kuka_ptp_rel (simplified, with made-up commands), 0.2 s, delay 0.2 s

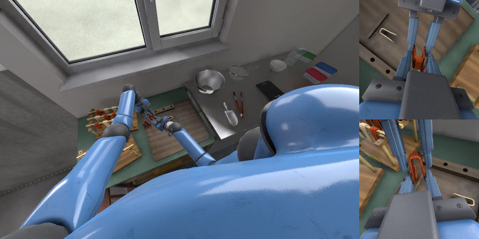R joints -17 -5 96 22 -32 -29, 560 -24 132, 76 44 -48, 53 -85 6, 29. L joints -15 49 35 23 -103 -132, 580 -9 161, -40 -28 -87, -52 85 -4, 34. Torso joints 768. Base. Camera 92 -26 877, 47 -19 -86, -38 -92 0

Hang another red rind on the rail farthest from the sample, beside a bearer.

R: PTP_REL {A1 -0.02, A2 0.05, A3 -0.10, A4 0.09, A5 0.02, A6 -0.09}
R: GRIP(42.7)
L: PTP_REL {A1 0.01, A2 -0.04, A3 0.08, A4 0.01, A5 -0.04, A6 0.01}
L: GRIP(20.2)
